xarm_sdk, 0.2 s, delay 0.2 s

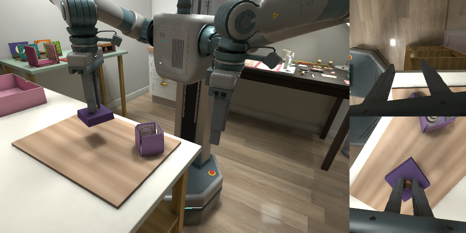R 586 101 124, 0 0 -100, 77 64 0, 19. L 447 453 126, 0 0 -100, 95 31 0, 60. Camera 861 654 404, -68 -57 -47, -66 75 4
right.set_servo_cartesian([585.7, 101.1, 123.7, -179.9, 0.2, 129.8])
right.set_gripper_position(125)
left.set_servo_cartesian([446.8, 452.7, 125.9, 179.7, -0.1, 108.1])
left.set_gripper_position(398)

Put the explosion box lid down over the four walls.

right.set_servo_cartesian([544.5, 189.4, 136.7, -179.7, 0.4, 114.2])
right.set_gripper_position(106)
left.set_servo_cartesian([446.9, 452.9, 125.8, 179.7, 0.0, 108.1])
